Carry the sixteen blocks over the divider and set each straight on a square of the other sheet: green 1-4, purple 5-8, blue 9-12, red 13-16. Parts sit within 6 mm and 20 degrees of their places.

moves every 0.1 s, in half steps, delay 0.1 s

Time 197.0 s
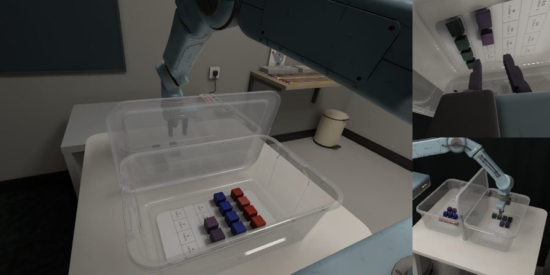C529 R473583408498600503593501537036e505484345

R513394464498500499500
R514396458496500498500
R517400451
R520406445496498498500
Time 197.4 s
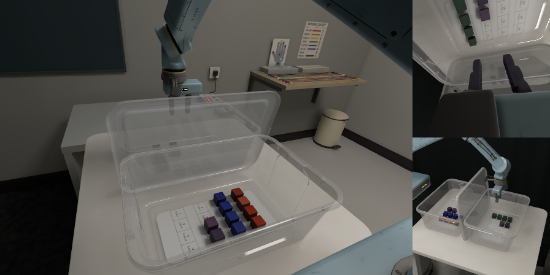C529 R476560400498600502593501537036e509464335

R523414438495498497500
R527418431
R529424423495500496500
R531432417
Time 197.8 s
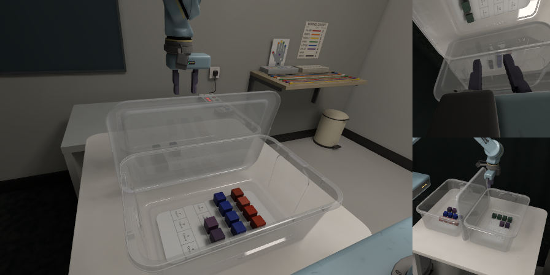C529 R482542386499600500593501538036e516447322

R534448412495498497500
R537466405495498497500
R536498402495500497500
R534532407495500497500
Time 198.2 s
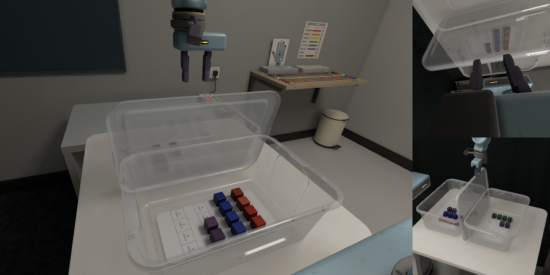C529 R489532366501600497592500538036e524435309

R530564424495498497500
R523586438495498497500
R518596449495500497500
R517600455
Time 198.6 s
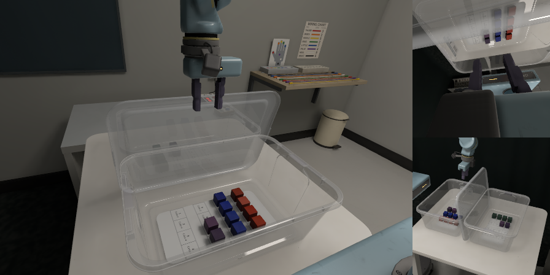C529 R495547350503600493592500539036e522436309

R517600461498500499500
R514602462
R512604466498500499500
R511604468
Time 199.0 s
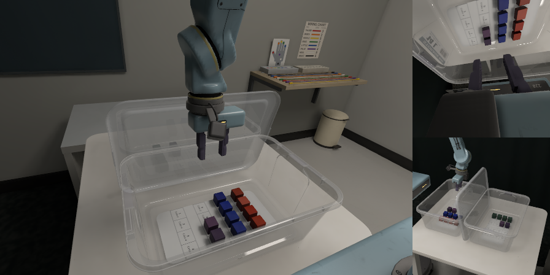C529 R498569341503600491592500539036e513446318

R510600474
R509594478
R504576487
R502560492
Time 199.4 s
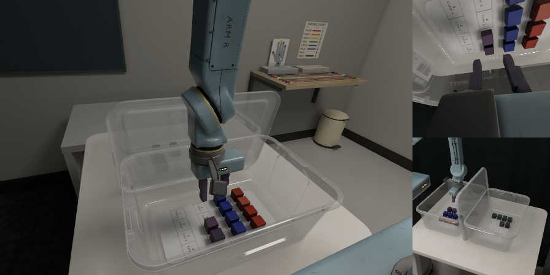C529 R500591336504600491592500539036e507461330

R501536498500500500500
R500520500
R499508502
hold
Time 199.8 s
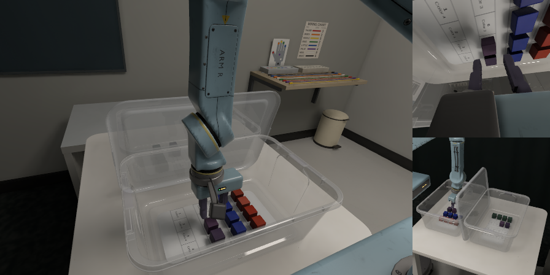C529 R500598336504600491592500539036e505466333

hold
hold
hold
R500512500498502499500
R500526500
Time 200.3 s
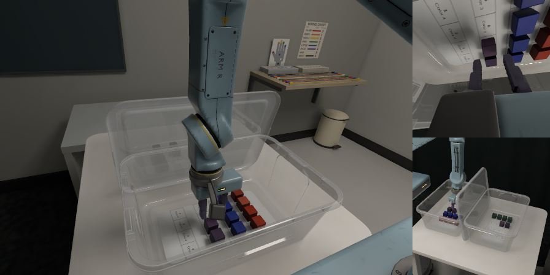C529 R500599336504599491592500539036e505467334

R500536500
R500536500500502500500
R502526501
R504518502
